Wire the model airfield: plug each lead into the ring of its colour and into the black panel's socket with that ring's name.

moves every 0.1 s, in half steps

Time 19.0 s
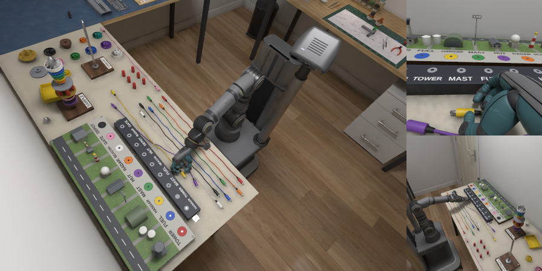C557 R514746359517577438403501474009t514524590i514555591m505536563e582695454

R501520494500486500500
R500510500500472500500
R501502502500462500500t501502499i501497499m500500499
R501500502500458500500t501503499m500500497
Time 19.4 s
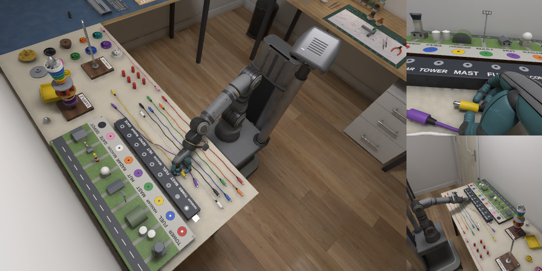C557 R514749359525577441408501462008t514525590i515554591m505536562e579695453

R501500502500458500500t501504499i501496499
R501500502498460501500t500499501i500501501m500500501
R501504502498472501500i499502501
R500508500i499503501
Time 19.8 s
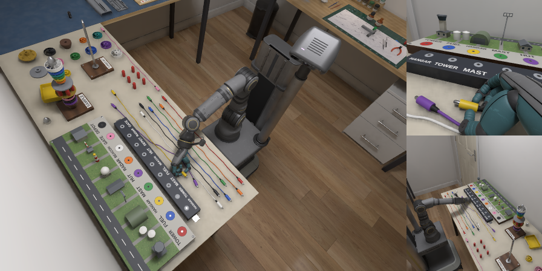C557 R515749360537577448419500442006t515526590i515552591m505536561e575695451

R500510500i499503501m500500502
hold
hold
Rt499504501i500496501
